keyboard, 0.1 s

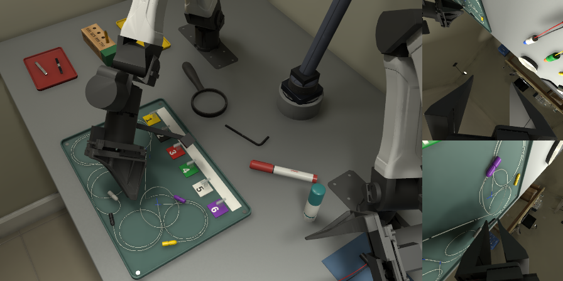R -143 700 446, -16 62 -77, 43 -65 -62, 20. L 162 606 267, -97 19 -17, 24 52 -82, 75. Camera 733, 0 77 63, 100 -1 0

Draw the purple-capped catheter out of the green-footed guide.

R> a1 r2 w6
